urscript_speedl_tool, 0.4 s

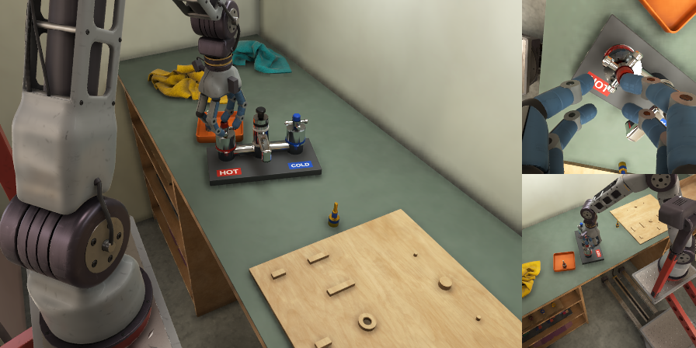R -92 553 860, 0 100 2, 70 -1 71, 25, tips 18 -22 146, 18 19 143, -18 22 147, -18 -22 147. Base. Camera 690, 0 64 77, 100 1 0

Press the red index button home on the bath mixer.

speedl(in_tool([0.000, 0.035, -0.052, 0.00, 0.00, 0.00]), a=5)
rq_move(190)
set_thumb([0.000, 0.000, 0.000])
set_index([0.000, 0.005, 0.003])
set_middle([0.000, 0.000, 0.000])
set_ring([0.000, 0.000, 0.000])
set_base([0.000, 0.000, 0.000])
